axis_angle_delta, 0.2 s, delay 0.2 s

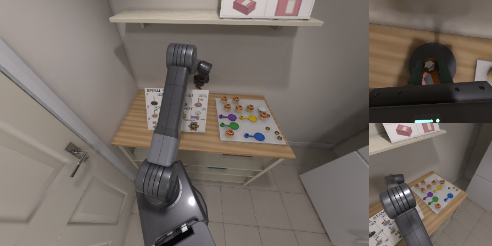R 652 -494 1007, 48 -13 -87, -27 -96 0, 28. Base. Head -24 50. Camera -97 -34 1578, 59 -26 -77, -41 -91 0

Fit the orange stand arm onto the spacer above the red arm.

position: 0.0 0.1 -6.4; rotation: 0.73 0.66 0.18 0.2; gripper: 0.0
base: 0.0 0.0 0.0
head: -0.1 -0.1
